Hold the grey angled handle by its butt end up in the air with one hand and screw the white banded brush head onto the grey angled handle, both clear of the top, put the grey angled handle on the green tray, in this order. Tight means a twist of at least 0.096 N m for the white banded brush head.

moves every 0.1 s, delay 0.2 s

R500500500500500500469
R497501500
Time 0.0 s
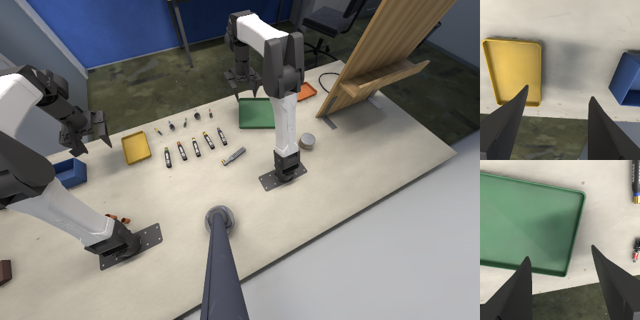C562 R505628392499600501409499458075 L371628329500600501410501456075

R491502501501500500500
R481505502502501501500
R468508502504502502500
R455512503506503502500
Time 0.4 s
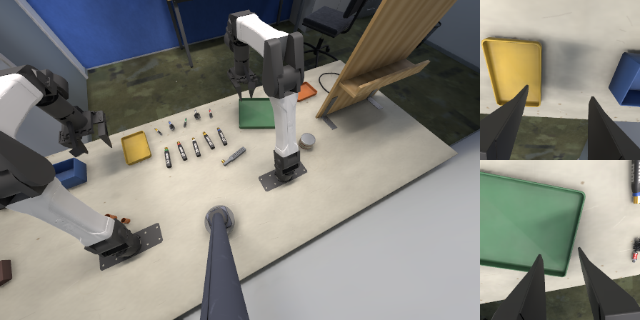C562 R503628392499600501410499457044 L371628329500600501410501456075

R445515506508504503500
R439517507509505504500
R436518508510506504500
R433518508510506504500
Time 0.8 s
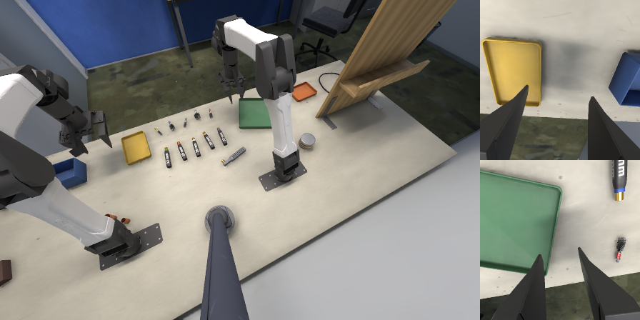C562 R489632392497600505410500456044 L371628329500600501410501456075

R431518509511507504500
R430518509511507504500
R431517508510507504500
R435516507510507504500
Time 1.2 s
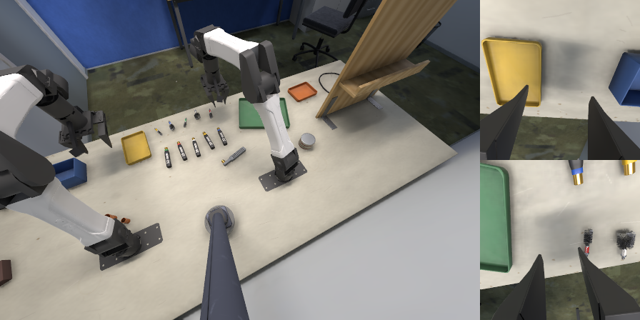C562 R467638393493599515409500458044 L371628329500600501410501456075

R442515506509506504500
R455513504507506502500
R467510503505505502500
R481507501503505500500
